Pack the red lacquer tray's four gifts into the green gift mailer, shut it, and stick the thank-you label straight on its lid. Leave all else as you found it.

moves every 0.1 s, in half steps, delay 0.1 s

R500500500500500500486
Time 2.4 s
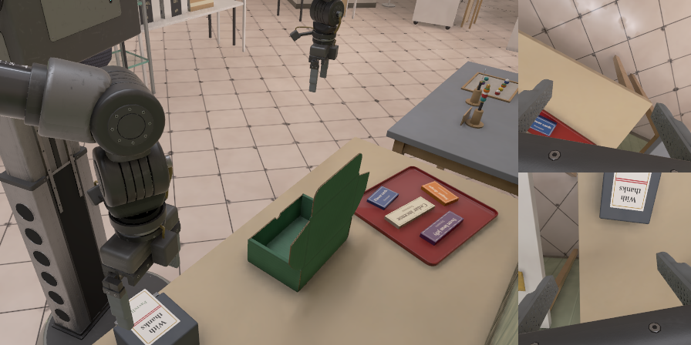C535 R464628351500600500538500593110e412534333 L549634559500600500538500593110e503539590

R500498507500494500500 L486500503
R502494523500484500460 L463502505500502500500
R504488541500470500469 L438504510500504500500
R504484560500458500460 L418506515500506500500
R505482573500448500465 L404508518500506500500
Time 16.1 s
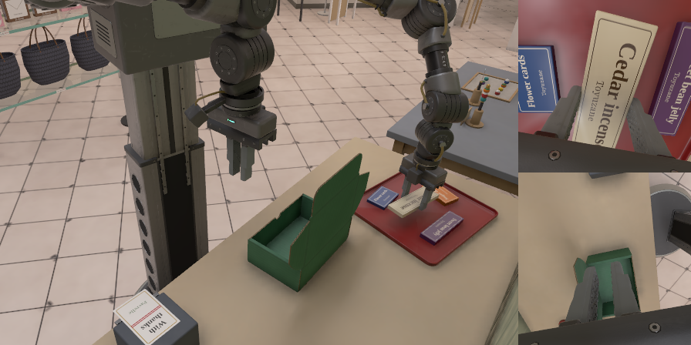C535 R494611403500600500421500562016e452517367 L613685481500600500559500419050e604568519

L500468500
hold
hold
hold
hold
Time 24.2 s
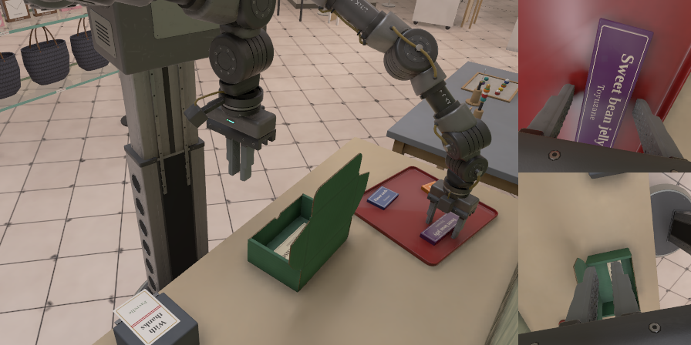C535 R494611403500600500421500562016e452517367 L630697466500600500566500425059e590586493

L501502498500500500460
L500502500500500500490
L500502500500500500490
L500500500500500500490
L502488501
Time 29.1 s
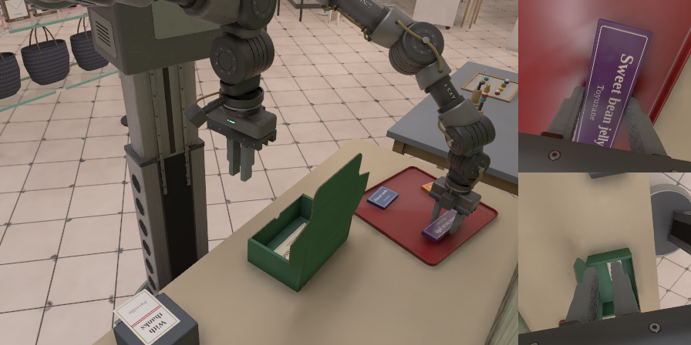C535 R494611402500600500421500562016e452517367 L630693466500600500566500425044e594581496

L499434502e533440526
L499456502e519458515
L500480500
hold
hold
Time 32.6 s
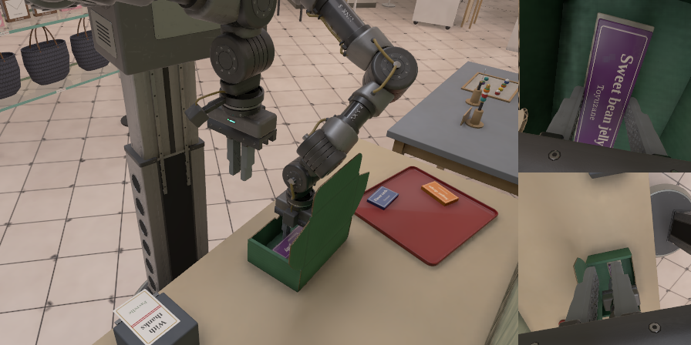C535 R494611403500600500421500562016e452517367 L528694447500600500579500438044e573590473

L501502503500500500500
L502500501
hold
hold
hold
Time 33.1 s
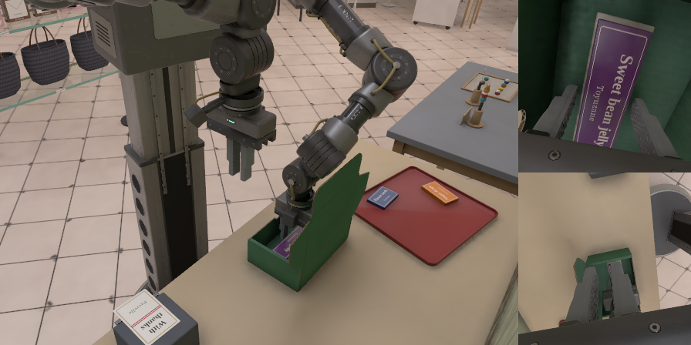C535 R494611403500600500421500562016e452518367 L529694447500600500579500439059e573591473

L499472502
L501442503
L505414503500502500500e529448488
L512406515500508500503e536438493
L533428541500522500500e549446520
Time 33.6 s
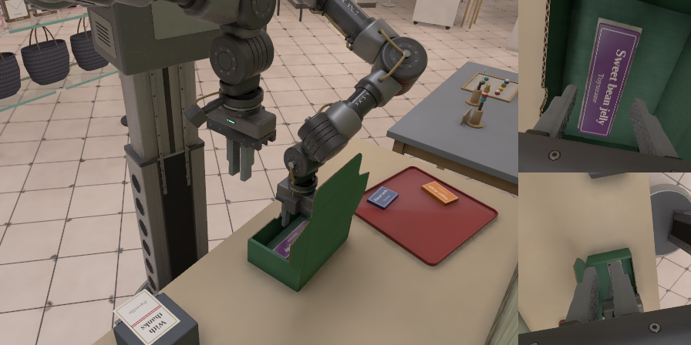C535 R494611403500600500421500562016e452518367 L529681447500600500578500437059e577585472

L555464572502536501506e562462555
L569490588502544501500
L572496591500546500503
L571498592500548500500
L569498591501548498503
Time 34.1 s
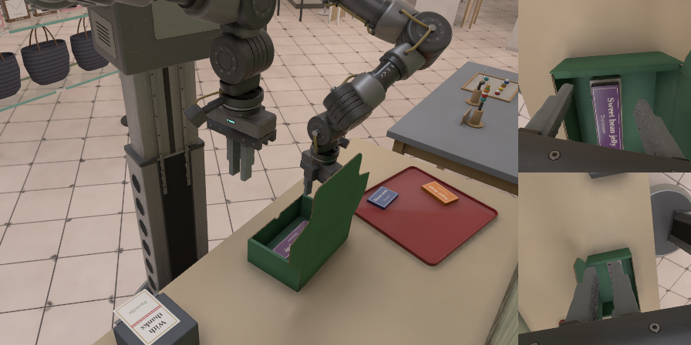C535 R495611403500600500421500562016e452518367 L544674466500600500552500415068e592575486

L569498591501548498500
L570498587500548500504e541468616
L578500582502548501500e534464619
L587498574500550500500e526460617
L596498561500550500500e517464616
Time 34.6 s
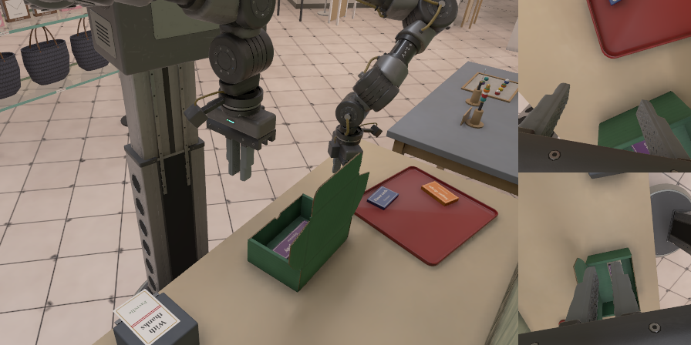C535 R494611403500600500421500562016e452517367 L563674489500600500512500401075e604568515

L601498547500550500500e507470605
L608498536500550500500
L609498524500548500500
L612498516500548500500
L614496513500548500500
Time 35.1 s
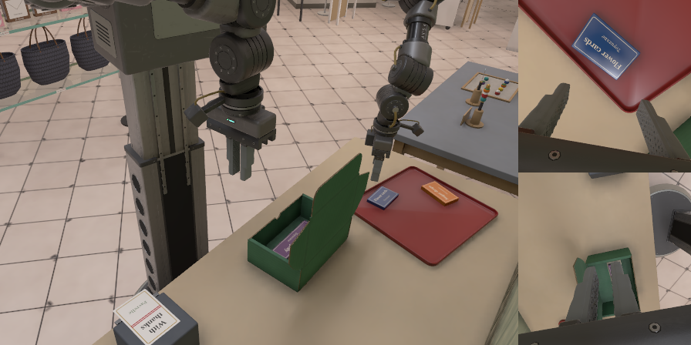C535 R494611403500600500421500562016e452517367 L591673499500600500468500405075e606560539

L611496513500548500500
L614496513499548497500
L611498513499546497500
L612498512500548500500
L611498513500546500500
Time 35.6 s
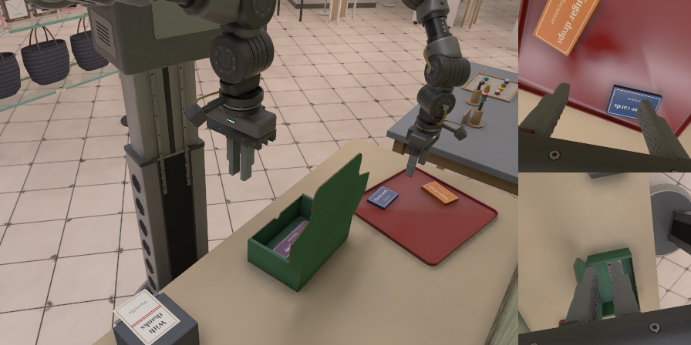C535 R494611403500600500421500562016e452518367 L620673503500600500432500427075e606556542

L604498513501544498500
L584498510501536498500
L558498507501526498500
L529498503
L509498501
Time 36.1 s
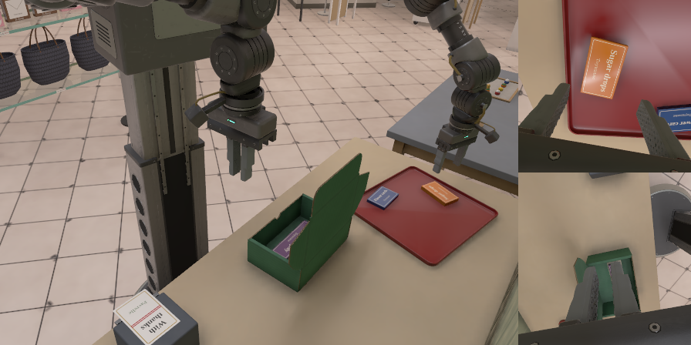C535 R494611403500600500421500562016e452517367 L641672505500600500412500452075e607558533

L500498500498500499500
L499500502
L499500502500500500500
L500514500
L498534499
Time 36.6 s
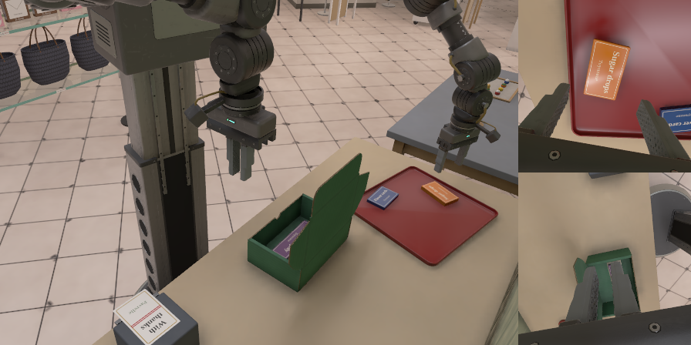C535 R494611403500600500421500562016e452517367 L642672505500600500412500452075e607558533

L495560497500498500503
L495582497
L497584498
L498570499
L498552499
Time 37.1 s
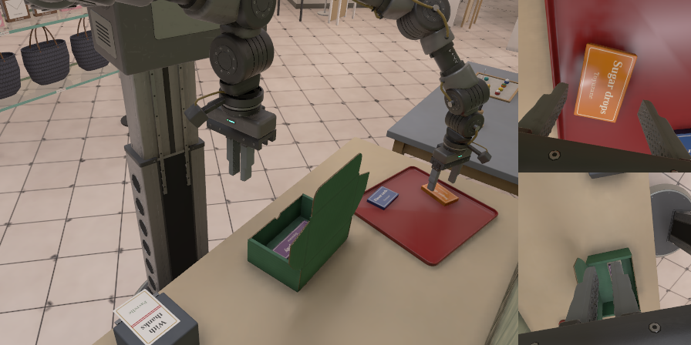C535 R494611403500600500421500562016e452517367 L641690505500600500413500451078e603571525

L500538500
L500524500
hold
hold
L500502500
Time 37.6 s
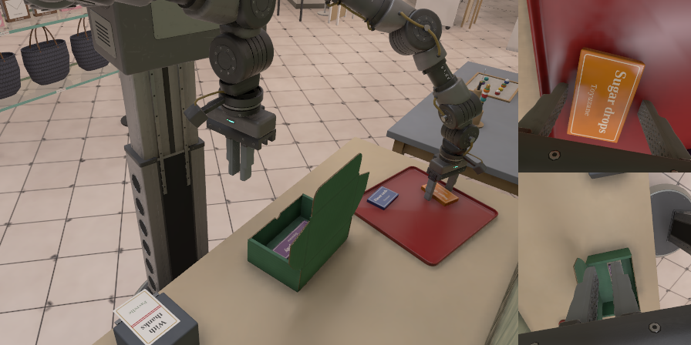C535 R494611403500600500421500562016e452517367 L641697505500600500413500451078e599581520

L500502500500500500460
L500502500500500500460
L500502500500500500460
L499502502500500500460
L500502500500500500490
L500502500500500500490
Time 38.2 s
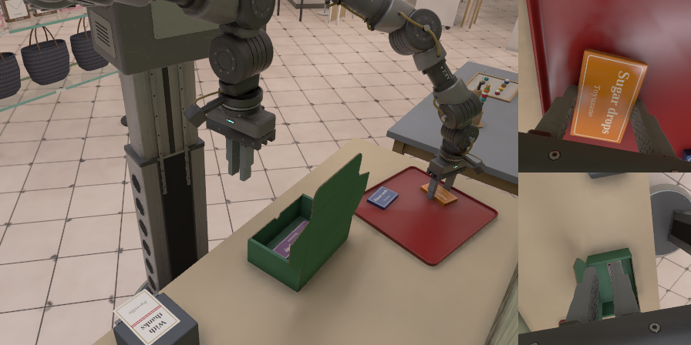C535 R494611403500600500421500562016e452518367 L641697505500600500413500451057e599581520

L500494500500500500490
L500480500
L502456501
L502434501
L499428502
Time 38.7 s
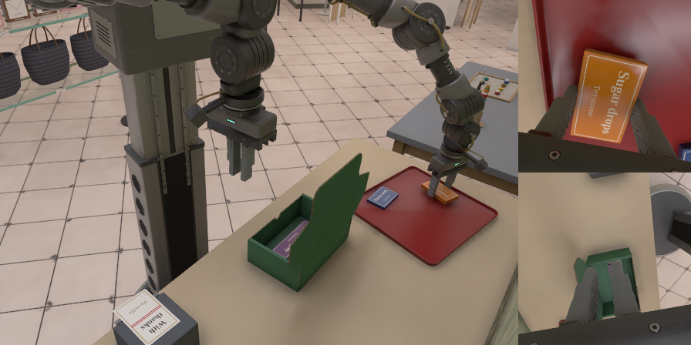C535 R495611403500600500421500562016e452517367 L641693505500600500413500451057e602576523

L497434501
L498456499
L501480498
hold
L500500500
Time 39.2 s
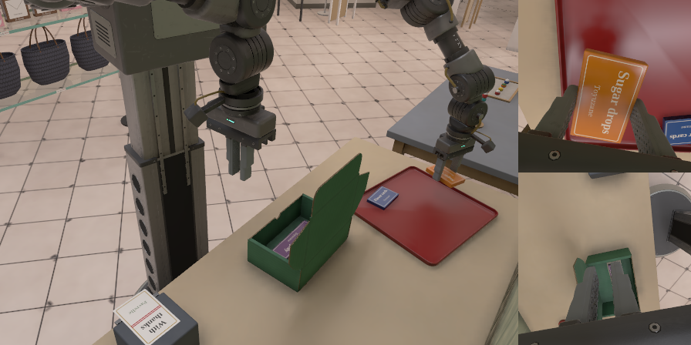C535 R494611403500600500421500562016e452517367 L641680505500600500413500451057e606564530

hold
L494498501
L472496498500506500500
L445494493500514500500
L416492490500520500500
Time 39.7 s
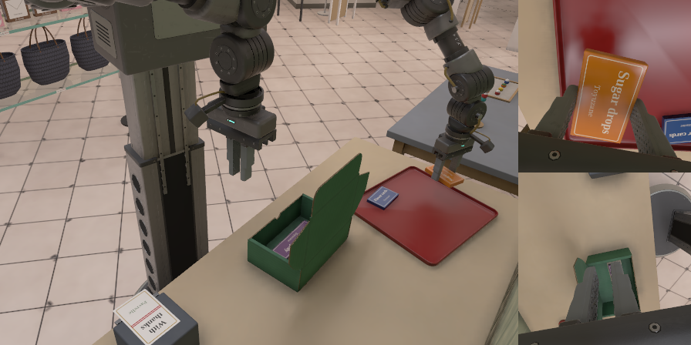C535 R494611403500600500421500562016e452517367 L639680505500600500412500453057e606563531

L395492488500526500500
L386490487500528500500
L386490487499528502500e496500531
L387490486501528503500e496508521
L386492487502528501500e498506506
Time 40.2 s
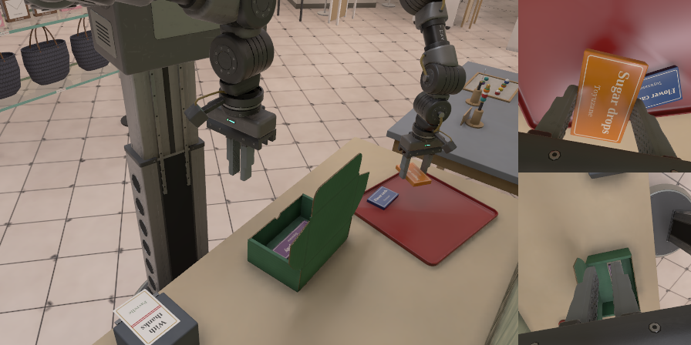C535 R494611403500600500421500562016e452517367 L613677501501600500404501473057e606559540

L386492484500528500500
L385492486499528502500
L387490483501528503500
L388492477502528501500
L392492464500530500500
